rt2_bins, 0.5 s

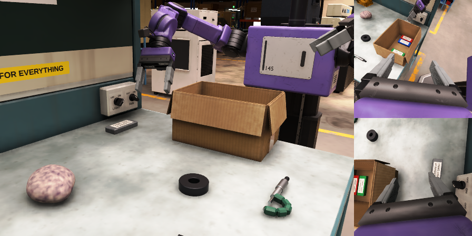R 653 -227 127, 52 23 -82, 30 -95 -7, 79. L 451 168 259, 29 -76 -59, -94 -35 0, 94. Camera 1324 330 317, -78 -54 -31, -58 82 2

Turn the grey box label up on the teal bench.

0 172 95 90 111 150 71 49 128 128 128 128 128 128 0
